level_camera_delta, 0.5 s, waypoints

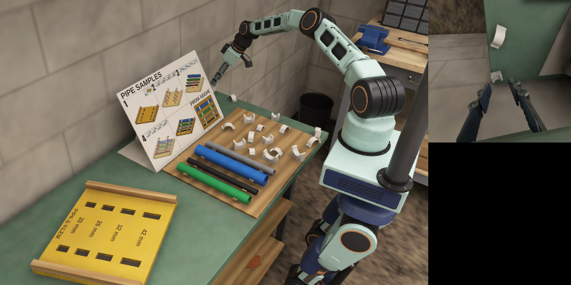R 31 867 1592, -45 88 17, -37 0 -93, 46. Base. Camera 943, 1 61 79, 100 -2 0

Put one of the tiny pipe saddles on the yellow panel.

R487500511502502501500
